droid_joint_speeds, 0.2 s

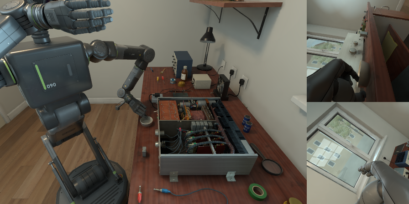R joints 99 23 -54 126 -146 77 -21, 385 75 664, 30 95 9, 96 -30 -2, 96, tips 15 -12 123, 21 106 124, 4 106 125, -13 107 122, -28 104 102. L joints 27 80 -123 120 -79 -85 97, 195 386 26, 64 42 -64, -74 56 -38, 13, tips 15 -27 124, 15 -66 125, 7 -43 74, -10 -40 66, -21 -39 59. Torso joints 340. Camera 842 -183 684, -60 59 -54, 71 71 -1

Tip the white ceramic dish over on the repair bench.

[0.00, 0.00, 0.00, 0.00, 0.00, 0.00, 0.00, 0.00, 0.000, 0.000, 0.000, 0.000, 0.000, 0.000, 0.000, 0.000, 0.000, 0.000, 0.000, 0.000, 0.000, 0.000, 0.000, 0.09, 0.27, 0.11, 0.51, 0.15, 0.13, -0.14, 0.80, 0.001, 0.022, -0.001, 0.001, -0.026, 0.000, 0.000, 0.000, 0.000, 0.000, 0.000, 0.000, 0.000, 0.000, 0.000, 0.000]
